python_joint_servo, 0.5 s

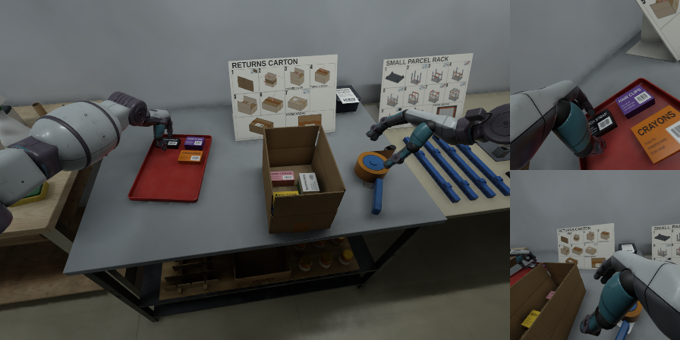R joints 33 86 -31 108 110 -26 18, 627 -420 282, 5 64 -77, 100 -7 1, 91, tips 21 2 154, 30 114 155, 6 113 154. L joints 84 31 -76 57 60 -43 19, 950 234 99, 0 1 -100, -98 22 0, 33, tips 22 -21 153, 22 -95 154, 8 -54 93. Torso joints 508. Base. Head -8 49. Camera 174 -10 755, 66 -9 -75, -13 -99 0
right.servo_j([0.572, 1.507, -0.535, 1.889, 1.914, -0.458, 0.315])
right.gripper.move(0.091)
right.move_thumb(0.021, 0.002, 0.154)
right.move_index(0.030, 0.114, 0.155)
right.move_middle(0.006, 0.113, 0.154)
left.servo_j([1.461, 0.547, -1.333, 0.999, 1.047, -0.742, 0.327])
left.gripper.move(0.033)
left.move_thumb(0.022, -0.021, 0.153)
left.move_index(0.022, -0.095, 0.154)
left.move_middle(0.008, -0.054, 0.093)
torso.move(0.508)
base.move(0.000, 0.000, 0.000)
head.move(-0.131, 0.847)

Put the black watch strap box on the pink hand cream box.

right.gripper.move(0.090)
right.move_middle(0.006, 0.113, 0.155)
left.servo_j([1.461, 0.551, -1.332, 1.005, 1.046, -0.744, 0.328])
left.gripper.move(0.034)
left.move_middle(0.008, -0.054, 0.094)
